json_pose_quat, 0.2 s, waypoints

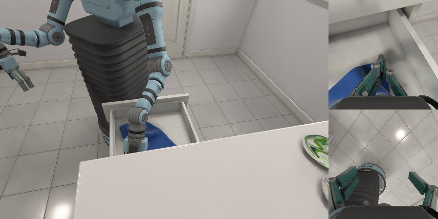R 453 -213 737, 0 0 -100, 0 -100 0, 120. L 459 463 612, 56 30 -77, 47 -89 -1, 0. Camera 631 682 1270, -59 -35 -73, -54 84 4
{"right": {"position": [0.453, -0.213, 0.737], "rotation": [0.000, -1.000, 0.000, -0.001], "gripper": 0.120}, "left": {"position": [0.459, 0.463, 0.612], "rotation": [0.084, -0.914, -0.224, -0.327], "gripper": 0.000}}

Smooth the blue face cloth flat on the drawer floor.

{"right": {"position": [0.454, -0.212, 0.737], "rotation": [0.000, -1.000, 0.000, 0.000]}, "left": {"position": [0.511, 0.466, 0.607], "rotation": [0.086, -0.900, -0.200, -0.377]}}
